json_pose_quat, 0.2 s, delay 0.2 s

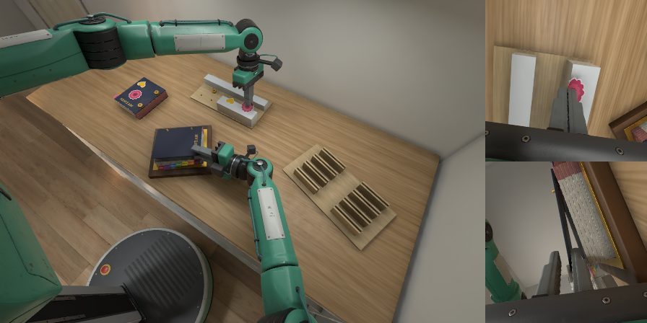R 493 29 74, -33 94 -9, -12 -14 -98, 14. L 750 55 75, -15 -16 -98, -97 -17 18, 0. Base. Camera 344 -337 659, 33 36 -87, 70 -71 -3
{"right": {"position": [0.493, 0.029, 0.074], "rotation": [0.654, -0.736, -0.066, 0.163], "gripper": 0.014}, "left": {"position": [0.750, 0.055, 0.075], "rotation": [0.111, 0.766, -0.633, -0.006], "gripper": 0.000}, "base": [0.000, 0.000, 0.000]}

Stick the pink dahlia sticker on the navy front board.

{"right": {"rotation": [0.653, -0.736, -0.066, 0.163]}, "left": {"position": [0.749, 0.056, 0.074]}}
